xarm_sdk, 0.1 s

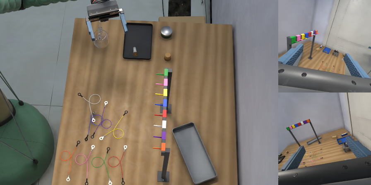R 570 -49 326, 58 81 -7, 81 -58 -11, 110. L 319 604 421, 95 -29 -7, -29 -96 3, 110. Camera 1113 251 1781, -36 21 -91, 53 85 -1
right.set_servo_cartesian([570.0, -49.0, 326.2, -124.3, -82.6, -1.2])
right.set_gripper_position(850)
left.set_servo_cartesian([319.4, 603.9, 420.8, 157.2, -85.6, 5.7])
left.set_gripper_position(850)

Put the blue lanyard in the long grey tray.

right.set_servo_cartesian([570.0, -49.4, 344.0, -123.9, -82.7, -1.6])
left.set_servo_cartesian([319.5, 603.6, 439.1, 157.7, -85.6, 5.2])
